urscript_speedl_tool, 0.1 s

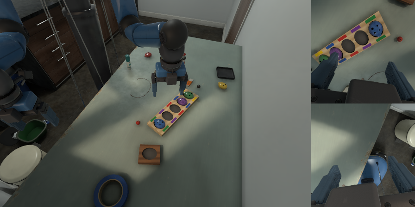R -380 417 249, 0 100 0, -99 0 -17, 94. L 50 418 395, 0 100 0, -100 0 -9, 94. Base. Camera 598, 0 78 62, 100 0 0

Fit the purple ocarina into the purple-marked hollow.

speedl(in_tool([0.000, 0.000, 0.000, 0.00, 0.00, 0.00]), a=5) # right
rq_move(0) # right
speedl(in_tool([-0.076, -0.083, 0.007, -0.01, 0.00, 0.59]), a=5) # left
rq_move(68) # left
set_base([0.000, 0.000, 0.00])
